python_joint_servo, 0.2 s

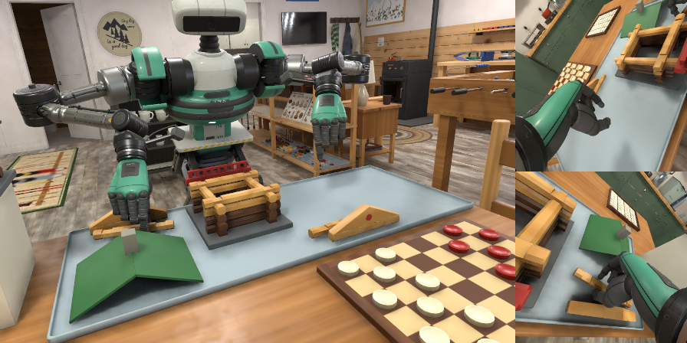R joints 75 76 -73 120 45 -65 65, 533 -305 24, 0 0 -100, 97 -22 0, 12, tips 15 27 124, 16 66 125, 6 44 74, -10 41 66, -22 39 60. L joints 100 51 -82 107 75 -60 24, 572 105 121, 0 -1 -100, -82 57 0, 13, tips 15 -27 125, 16 -66 126, 6 -43 74, -10 -40 66, -21 -39 60. Torso joints 153. Base. Camera 1216 -326 340, -88 36 -32, 40 91 -6
right.servo_j([1.310, 1.327, -1.266, 2.090, 0.785, -1.142, 1.142])
right.gripper.move(0.012)
right.move_thumb(0.015, 0.027, 0.124)
right.move_index(0.016, 0.066, 0.125)
right.move_middle(0.006, 0.044, 0.074)
right.move_ring(-0.010, 0.041, 0.066)
right.move_little(-0.022, 0.039, 0.060)
left.servo_j([1.741, 0.895, -1.433, 1.867, 1.305, -1.052, 0.416])
left.gripper.move(0.013)
left.move_thumb(0.015, -0.027, 0.125)
left.move_index(0.016, -0.066, 0.126)
left.move_middle(0.006, -0.043, 0.074)
left.move_ring(-0.010, -0.040, 0.066)
left.move_little(-0.021, -0.039, 0.060)
torso.move(0.153)
base.move(0.000, 0.000, 0.000)

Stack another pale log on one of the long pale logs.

right.servo_j([1.305, 1.325, -1.268, 2.087, 0.779, -1.136, 1.144])
right.gripper.move(0.013)
right.move_index(0.015, 0.066, 0.125)
right.move_middle(0.006, 0.044, 0.075)
right.move_ring(-0.010, 0.041, 0.067)
right.move_little(-0.021, 0.039, 0.060)
left.move_index(0.015, -0.067, 0.126)
left.move_little(-0.021, -0.039, 0.059)
